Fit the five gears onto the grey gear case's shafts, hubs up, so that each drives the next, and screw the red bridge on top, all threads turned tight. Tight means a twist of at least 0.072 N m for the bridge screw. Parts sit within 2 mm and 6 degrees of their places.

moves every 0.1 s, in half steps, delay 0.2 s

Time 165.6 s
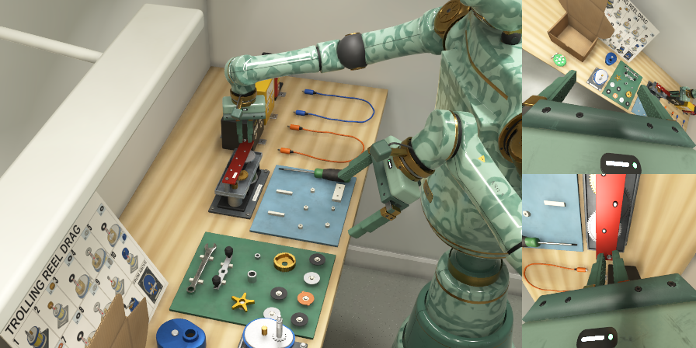C539 R492822684500600500402501483014e563757690 L543723505433573510491479597110e622719453

R500498500500396500500
R500498500500396500500
R500500500500396500500
R500500500500398502500
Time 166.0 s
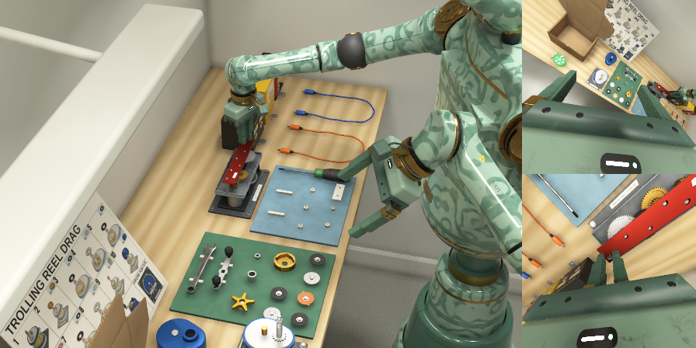C539 R492822684501600500453501412014e563756691 L543723505433573510491479597110e622719453

R502500500498398502500
R502500502500396500500
R500498500500396500500
R500498500500394500500
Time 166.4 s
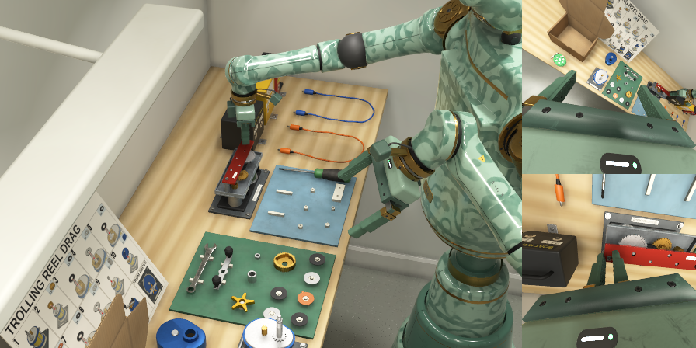C539 R492822684500600500521500402014e563756691 L543723505433573510491479597110e622719453

R500500500500396502500
R500500500500396502500
R502498502500396500500
R500498500500398500500
